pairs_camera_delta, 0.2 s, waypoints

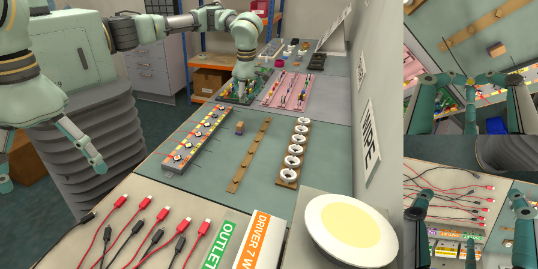R -246 43 403, 6 83 56, 73 -42 54, 142, tips 0 -82 147, 71 41 147, -71 41 147. L 157 -127 837, 9 80 60, -41 58 -70, 17, tips 0 17 133, 15 -8 132, -13 -8 133. Base. Camera 470, -6 -83 -56

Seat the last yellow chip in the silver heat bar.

R: position x=+0 y=+0 z=+0 | L: position x=-74 y=+0 z=+14 rotation rx=+2.0 ry=+0.9 rz=+0.2 grip=-15 thumb thumb_x=+0 thumb_y=-2 thumb_z=-1 index index_x=-2 index_y=+2 index_z=-1 middle middle_x=+2 middle_y=+2 middle_z=-1 | base forward=+0 left=+0 turn_left=+0.0
